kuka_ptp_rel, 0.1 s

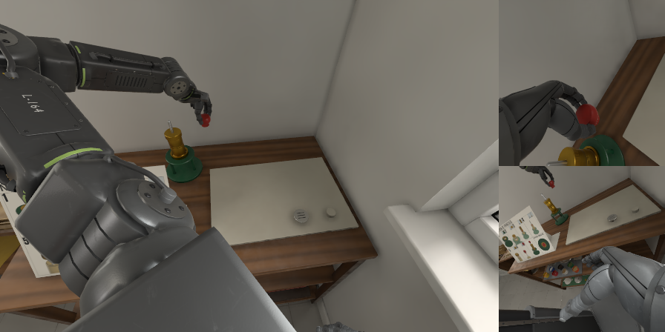R joints 8 47 -41 136 83 -67 40, 204 -28 1015, -79 44 -42, 60 70 -39, 81, tips 13 -10 103, 18 89 104, 3 89 105, -11 90 102, -24 88 86. L joints 36 115 -61 103 79 -34 44, 366 619 1094, 0 -1 -100, -82 -58 0, 34, tips 13 -15 104, 20 -62 105, 5 -62 105, -8 -36 47, -18 -35 43. Torso joints 831. Base. Head 50 47. Camera 102 63 1500, 43 52 -73, 77 -64 0

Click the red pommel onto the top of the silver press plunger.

L: PTP_REL {A1 2.33, A2 1.18, A3 -2.17, A4 -2.29, A5 5.50, A6 -0.15, A7 -7.19}
L: GRIP(19.1)
